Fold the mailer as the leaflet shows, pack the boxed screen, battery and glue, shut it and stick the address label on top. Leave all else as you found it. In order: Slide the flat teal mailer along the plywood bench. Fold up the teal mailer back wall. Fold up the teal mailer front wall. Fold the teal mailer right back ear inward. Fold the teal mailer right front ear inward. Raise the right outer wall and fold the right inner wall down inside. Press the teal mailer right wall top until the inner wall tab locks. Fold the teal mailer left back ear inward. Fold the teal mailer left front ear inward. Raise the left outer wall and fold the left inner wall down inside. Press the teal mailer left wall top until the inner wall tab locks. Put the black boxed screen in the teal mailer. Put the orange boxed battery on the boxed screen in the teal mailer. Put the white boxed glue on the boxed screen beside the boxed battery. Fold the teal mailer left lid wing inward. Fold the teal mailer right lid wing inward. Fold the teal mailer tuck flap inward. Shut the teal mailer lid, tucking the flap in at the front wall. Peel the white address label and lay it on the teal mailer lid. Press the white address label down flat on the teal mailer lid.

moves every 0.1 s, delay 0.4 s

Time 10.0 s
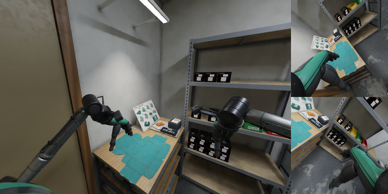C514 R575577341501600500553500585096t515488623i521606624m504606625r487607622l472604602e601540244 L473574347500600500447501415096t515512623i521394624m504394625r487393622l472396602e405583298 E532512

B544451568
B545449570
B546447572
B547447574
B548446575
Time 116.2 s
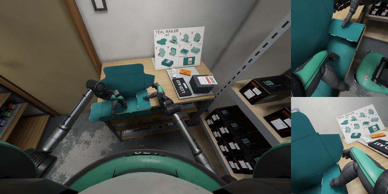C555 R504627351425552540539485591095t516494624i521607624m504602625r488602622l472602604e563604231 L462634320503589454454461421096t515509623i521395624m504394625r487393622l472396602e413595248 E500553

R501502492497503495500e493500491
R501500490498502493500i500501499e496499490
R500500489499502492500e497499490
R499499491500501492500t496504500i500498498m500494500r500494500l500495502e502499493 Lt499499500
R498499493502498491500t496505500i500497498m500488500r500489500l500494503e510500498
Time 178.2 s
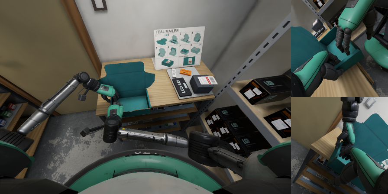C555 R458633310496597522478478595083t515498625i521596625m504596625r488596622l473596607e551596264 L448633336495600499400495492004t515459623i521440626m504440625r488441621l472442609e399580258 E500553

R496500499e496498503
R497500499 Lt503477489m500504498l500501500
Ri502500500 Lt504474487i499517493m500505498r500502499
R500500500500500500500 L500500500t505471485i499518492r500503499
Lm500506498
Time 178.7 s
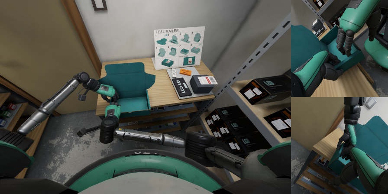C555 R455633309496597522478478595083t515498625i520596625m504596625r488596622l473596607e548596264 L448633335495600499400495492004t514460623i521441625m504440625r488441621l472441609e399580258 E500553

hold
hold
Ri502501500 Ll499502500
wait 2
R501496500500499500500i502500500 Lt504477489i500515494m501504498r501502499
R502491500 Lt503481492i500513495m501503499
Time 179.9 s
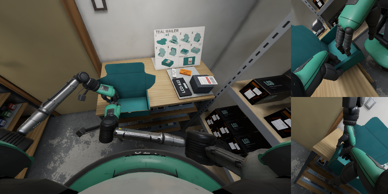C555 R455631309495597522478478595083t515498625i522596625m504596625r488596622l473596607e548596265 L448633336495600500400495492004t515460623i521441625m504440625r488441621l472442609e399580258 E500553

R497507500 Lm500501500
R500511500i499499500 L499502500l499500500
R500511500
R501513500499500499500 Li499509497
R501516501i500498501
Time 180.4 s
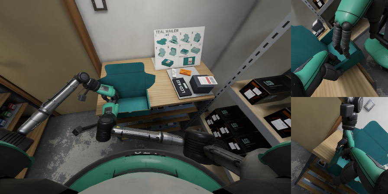C555 R453628310494597522477477595083t515498625i522596625m504596625r488596622l473596607e547595266 L448634336495600500400495492005t515460623i521441625m504440625r487441621l472443609e399580259 E500553

R502517502i501496501
Ri501494502
Ri501491502 Lt503490497
Ri501489503
Ri501488503
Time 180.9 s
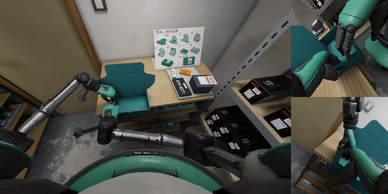C555 R452630310493597524477475594085t515498625i520600624m504596625r488596622l473596607e546596265 L448634336495600500400495492005t515460623i521440626m504440625r487440621l472442609e399580259 E500553

Ri501487503
Ri501486503
R502508503i501485503
R503499503i501484502
R504492503i501484502e500497506
R507487504i500486501
R519488510497498499500
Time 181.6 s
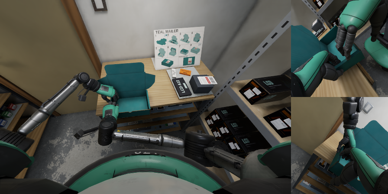C555 R452631310492596526477473593086t515498625i521601624m504596625r488596622l473596607e547596265 L448634336495600500400495492005t515460623i521440626m504439625r487440621l472442609e399580259 E500553

R534494519499496500500i499504500
R545501522i499510499
R550506519500498500500i499511499e548495502 Lm500501500
R551510515e549493498
R551512513e548491494
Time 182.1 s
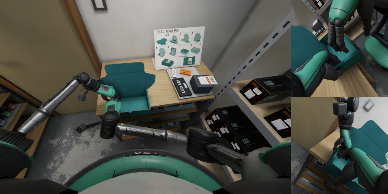C555 R459626313494597522475478594077t515498625i522584626m504596625r488596622l473596607e550595267 L448634336495600500400495492005t515460623i521440626m504439625r487440621l472442609e399580258 E500553

R544512514e539491494
R533510519
R519507520 L501500504
R510503518 L502499509
R505501517 L503499514500499500500
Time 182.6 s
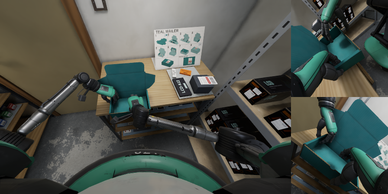C555 R482629321493597521473478594083t515498625i521596626m504596625r488596622l473596607e576592267 L448634336495600500400495492005t515460623i521440626m504439625r487440621l472442609e399580258 E500553

R505500519500499500500 L505499517
R505499521500498500500 L506499520500498500500
R506499523 L506499521
R507500523500499500500 L506500521500498500500
R506500522e501492510 L506500520
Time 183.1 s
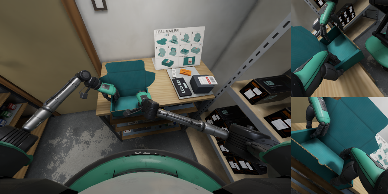C555 R493633331493598521472478594083t515498625i521596626m504596625r488596622l473596607e583589267 L449633340495600500401495491005t515460623i521440626m504439626r487441621l472442609e401580261 E500553

R505500520500499500500 L505500517500499500500
R504500517500499500500 L504500515
R503500511 L502500510500499501500
L501500504
hold
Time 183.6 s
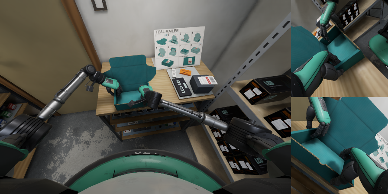C555 R495633342493598521470478593083t515498625i521596626m504596625r488596622l473596607e583586272 L452633349495600499401495489005t515460623i521440626m504439626r487441621l472442609e408580270 E500553

hold
hold
L500500500t502489496i500510496m500502499l499501500
hold
L500500499
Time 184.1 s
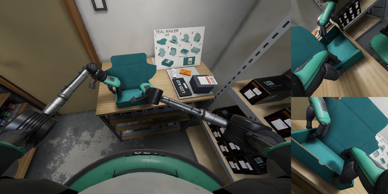C555 R497633347493598521469478593083t515498625i521596626m504596625r488596622l473596607e583585274 L453633354494600499401494488005t515460623i521440626m504439626r487441621l472442609e411579274 E500553

hold
hold
R500497499 Lt502490497i499510497l499501500
R501488497500499500500 Lt501495499i499505499m500501500
R503478495 Lt500501500i500499500m500499500r500499500l500499500
R511474498497495499500
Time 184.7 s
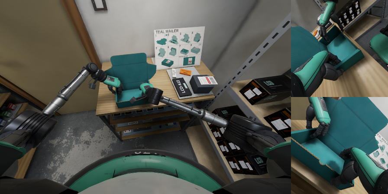C555 R497633347493598521469478593083t515498625i521596626m504596625r488596622l473596607e583585274 L453633354494600499401494488005t515460623i521440625m504440625r487441621l472443610e411579274 E500553

R521475502493491497500 Lt500502500i501499500m500498500r500498500l500497500
R530476506491488496500 Lt500502500i500498500m500498500r500497500
R535478509490486495500t500497500i500503500m500503500r500503500l499504498 L501499500t500503500i500497500m500496500r500496500l500498500
R540481515492485496500t500491499i500506500m500509500r500508500l499507496 L501495498t500511500i500491499m500491500r500491500l500486499
R544485520495485498500t500491498i500507499m500510500 L501489496t500515501i500489500m500489500r500489500l500487500
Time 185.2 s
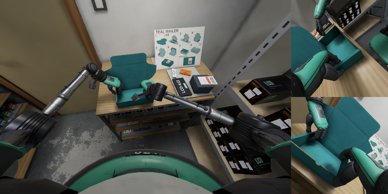C555 R499625346493598519466480592083t515498625i521596626m504596625r488596622l473596607e587582275 L453633354494600499401494488008t515461624i521438626m504439625r487440621l472442610e411579274 E500553

R546487524497485499500i500506498r500507500l499506497 L501480494t500513501i500493500m500493500l500490500
R547488526498485499500t500497499l499506497 L502470492500500499500t500504500i500501500m500501500r500500501l500498500
R547490527499484499500 L501464493500499499500t500505500i500499500m500499500r500497500l500495500
R547490527499484499500 L499463495500497499500t500506500i500496500m500496500r500495500l500493500
R547490527499485499500 L494473495500491499500
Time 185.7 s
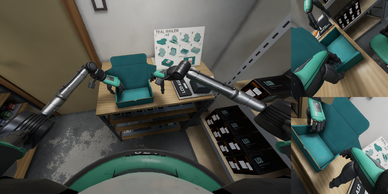C555 R520615353498600503441496581096t515490623i521602625m504605625r488604622l473599605e600568277 L453630352494600499401494487030t515474624i522428626m504428625r487429621l472429609e410579273 E500553

R543491525499486499500 L489486492500485499500
R526495515499490499500 L485493491500481499500
R509497505 L485494490501481498500
L485494490501481498500
L485494490501482499500
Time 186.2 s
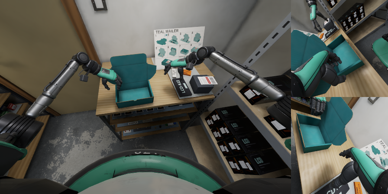C555 R543610366499600500423499563096t515487623i521601626m504606625r488607622l472605602e604559279 L452615349495600500402495481041t515481624i522425626m504425625r487424621l472422610e403576270 E500553

L486493491500482499500
L487494492500483499500
L492496495500489499500
hold
hold
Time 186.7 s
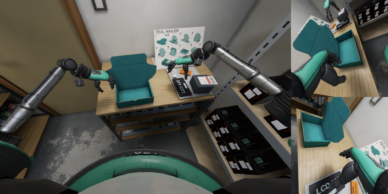C555 R550608370500600499417500556096t515487623i521601626m504606625r488607622l472605602e603558282 L444611344498600500416499446044t515483625i521424626m504424625r487423621l472421609e394576257 E500553

hold
hold
L500500499
hold
hold
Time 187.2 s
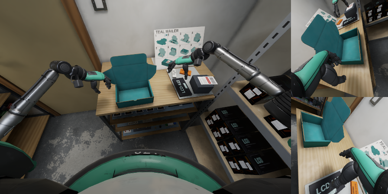C555 R550608370500600499417500556096t515487623i521601626m504606625r488607622l472605602e603558281 L441610342500600500424500435044t515483625i521424626m504424625r487423621l472421609e391575251 E500553

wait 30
Re495511498
Re490520497
Re488523497
Re486522497
Re484521497
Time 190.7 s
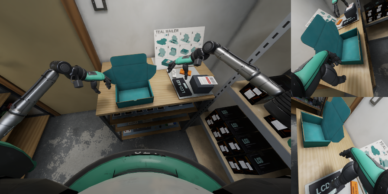C555 R550608370500600499417500556096t515487623i521602625m504606625r488607622l472605602e602558281 L441610342500600500424500436044t515483625i522424626m504424625r487423621l472421609e391575251 E500553

Re482520498
Re480520498 L500500500
Re479519499
R500500500e484513499
Re492506500
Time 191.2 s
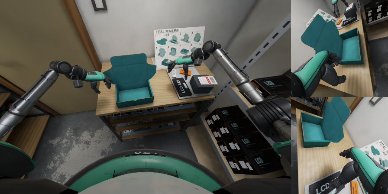C555 R550608370500600499417500556096t515487623i521602625m504606625r488607622l472605602e596569280 L441610342500600500424500436044t515483625i521424626m504424625r487423621l472421609e391575251 E500553

hold
hold
hold
hold
hold
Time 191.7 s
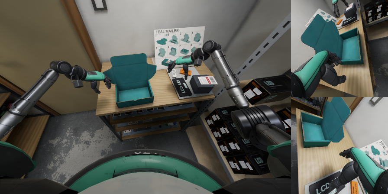C555 R550608370500600499417500556096t515487623i521602625m504606625r488607622l472605602e587577279 L441610342500600500424500436044t515483625i522424626m504424625r487423621l472421609e391575251 E500553

hold
R501500499
R502500499 B500500502
R504500498500501500500 B501499504
R505499496 B501498506
R506500496500502500500 B502498508
R508500495500502500500 B502498509
R508500494500502500500 B502498511
R509500492500503500500 B502497512
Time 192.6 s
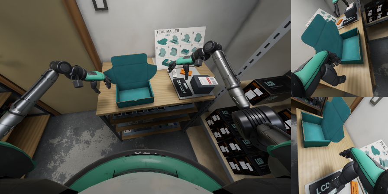C555 R551608369500600499418500557096t515487623i521602625m504606625r488607622l472605602e588577279 L441610342500600500424500436044t515483625i522424626m504424625r487423621l472421609e391575252 E500553

R510499491500503500500 B503497514
R512500491500503500500 B503496515
R513500491500503500500 B503496517
R513500489500504500500 B504496518
R515499487500504500500 B504496520
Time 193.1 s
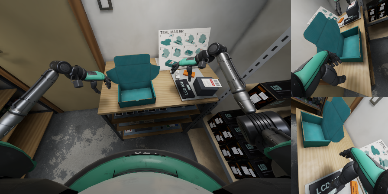C555 R555608366500600500420500561096t515487623i521602625m504606625r488607622l472605602e592579274 L441610342500600500424500436044t515483625i521424626m504424625r487423621l472421609e391575252 E500553

R514500487500504500500 B504495521
R515500487500504500500 B504495521
R515500485499504500500 B504495522
R516500485499505500500 B504495523
R515500484500505500500 B505494524
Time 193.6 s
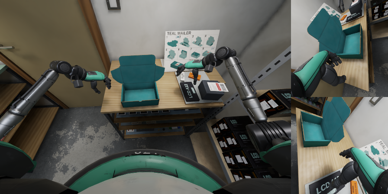C555 R562608360500600500425500566096t515487623i521602625m504606625r488607622l472605602e597580267 L441610342500600499424500436044t515483625i521424626m504424625r487423621l472421609e391575252 E500553

R516500483500505500500 B505494524
R516500483499505500500 B505494524
R516500483500505500500 B505495525
R515499482500505500500 B505495525
R514500481499505500500 B505494525
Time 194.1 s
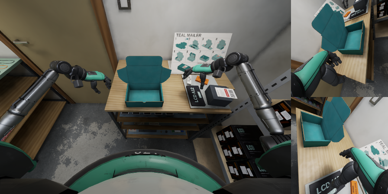C555 R571608352500600500431500572096t515487623i521602625m504606625r488607622l472605602e603581258 L441610342500600500424500436044t515483625i521424626m504424625r487423621l472421609e391575252 E500553

R514500481499505500500 B505494525
R515500482500504500500 B505494525
R514500482500504500500 B505495524
R512500482500505500500 B505495523
R511500482499505500500 B504495523
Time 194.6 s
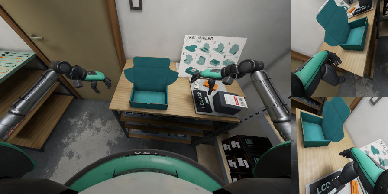C555 R579608343500600500438500578096t515487623i521603625m504606625r488607622l472605602e609580246 L441610342500600500424500436044t515483625i521424626m504424625r487423621l472421609e391575252 E500553

R511500482499504500500 B504495522
R511500483500504500500 B504495521
R510500484500504500500 B504495520
R509500485500504500500 B504495519
R508500485499503500500 B504496518
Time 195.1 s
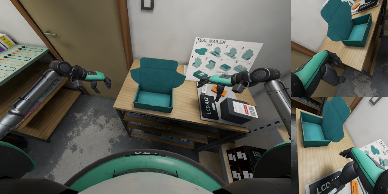C555 R586608333499600500445500583096t515487623i521603625m504606625r488607622l472605602e611579234 L441610342500600499424500436044t515483625i521424626m504424625r487423621l472421609e391575252 E500553

R507500486499503500500 B503496517
R506500488500503499500 B503497515
R506500488500503499500 B503497514
R505499490500502500500 B503497512
R504500492500502500500 B502497511
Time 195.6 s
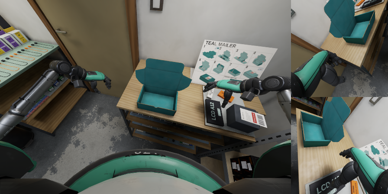C555 R591608325499600500451500587096t515487623i521603625m504606625r488607622l472605602e611580224 L441610342500600499424500436044t515483625i521424626m504424625r487423621l472421609e391575252 E500553

R504500493499502500500 B502498509
R503499494 B501499507
R502500495500501500500 B501499505
R501500496 B500499504
hold
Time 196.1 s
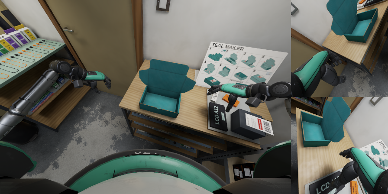C555 R593609319500600500455500589096t515487623i521603625m504606625r488607622l472605602e609580218 L441610342500600499424500436044t515483625i521424626m504424625r487423621l472421609e391575252 E500553

hold
hold
hold
hold
hold
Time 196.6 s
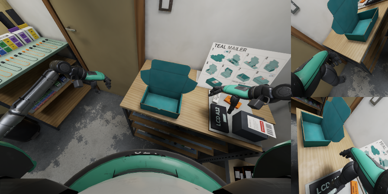C555 R594608318500600500456500590096t515487623i521603625m504606625r488607622l472605602e608581216 L441610342500600500424500436044t515483625i521424626m504424625r487423621l472421609e391575251 E500553

hold
E499500
E484496
E455489
E424482
E404477
E406478
E430483
hold
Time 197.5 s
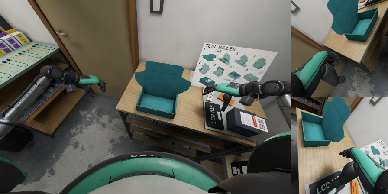C553 R585609326500600500447500585096t515487623i521604625m504606625r488607622l472605602e609581227 L431610335500600500430500428044t515483625i522424626m504424625r487423621l472421609e389575240 E494551

hold
hold
hold
hold
hold
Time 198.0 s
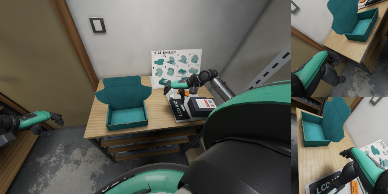C548 R542611349500600500419500559096t515487623i521604625m504606625r488607622l472605602e602583266 L396612299500600500462500407044t515483625i522424626m504424625r487423621l472421609e393577196 E472546

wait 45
R504501501500493500500
R509501503500485500500
R511502505500482500500
R510502505500482500500
R510502504500482500500
R510502503501481500500
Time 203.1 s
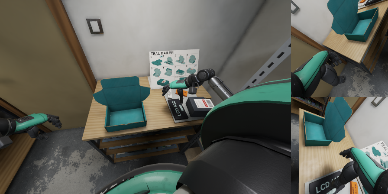C548 R542611350500600500415500552096t515487623i521604625m504606625r488607622l472605602e602583268 L395613298500600500463500407044t515483625i521424626m504424625r487423621l472421609e394577195 E471546

R510502503501482500500
R511502504500482500500
R511502504500482500500
R510502504500482500500
R510503504500482499500
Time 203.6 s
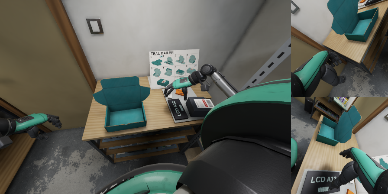C548 R548613352500600500402500520096t515487623i521604625m504606625r488607622l472605602e603579274 L395613298500600500463500407044t515483625i522424626m504424625r487423621l472421609e394577195 E471546

R511504504500484499500
R514513505500490500500
R516521506
R511517504
hold
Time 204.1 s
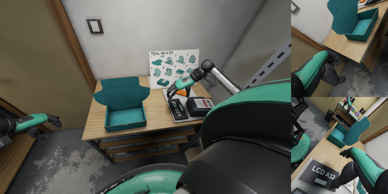C548 R553614354500600500401500487096t515487623i521604625m504606625r488607622l472605602e603574283 L395613298500600500463500407044t515483625i522424626m504424625r487423621l472421609e394577195 E471546

hold
hold
hold
R501500500
hold
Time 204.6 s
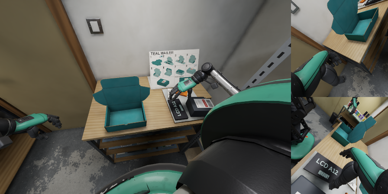C548 R558620356500600500402500481096t515487623i521604625m504606625r488607622l472605602e602574285 L395612298500600500463500407044t515483625i521424626m504424625r487423621l472421609e394577195 E471546

hold
hold
hold
hold
hold
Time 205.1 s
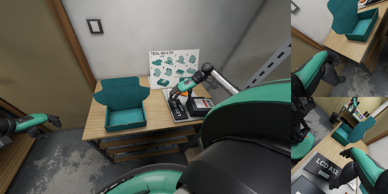C548 R559620356500600500402500481096t515487623i521604625m504606625r488607622l472605602e603574285 L395613298500600500463500407044t515483625i521424626m504424625r487423621l472421609e394577195 E471546

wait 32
R500515499
R499530499500501500500
R499537499500502500500
R500536499
R500533499
R499527500
R500516500
hold
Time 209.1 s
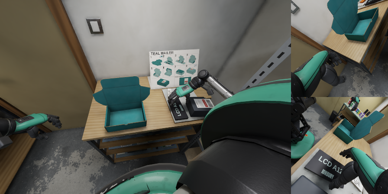C548 R558633356500600500401500483096t515487623i521604625m504606625r488607622l472605602e601577284 L395613298500600500463500407044t515483625i522424626m504424625r487423621l472421609e394577195 E471546

hold
R500499500
hold
hold
hold
hold
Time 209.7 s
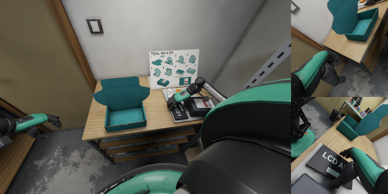C548 R558642356500600500401500483096t515487623i521604625m504606625r488607622l472605602e598580284 L395613298500600500463500407044t515483625i522424626m504424625r487423621l472421609e394577195 E471546

hold
R500500500
R500502500
R500504500
R500505500
R500505500
R500505500
R500505500
R500506499
R500499499
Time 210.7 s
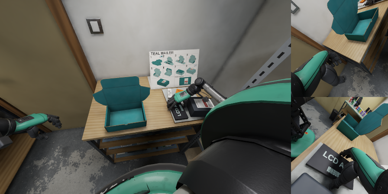C548 R558644356500600500401500483096t515487623i521604625m504606625r488607622l472605602e597581284 L395613298500600500463500407044t515483625i521424626m504424625r487423621l472421609e394577195 E471546

hold
Rt500502501
hold
R500500500
Rt500501500
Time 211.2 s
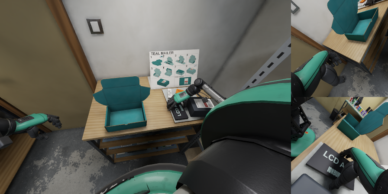C548 R558644356501600500401501483096t515487622i521604625m504606625r488607622l472605602e597581284 L395613298500600500463500407044t515483625i522424626m504424625r487423621l472421609e394577195 E471546

R500500500t500504501i500496500m500495500r500496500l500497502
Rt500510501i500490500m500489500r500490500l501493504
R500499500t500515501i500493500m500487500r500489500l501491505
Rt500512501i500503499m500493500r500494500l500494503
Rt500508501i500501500m500499500r500496500l500496502
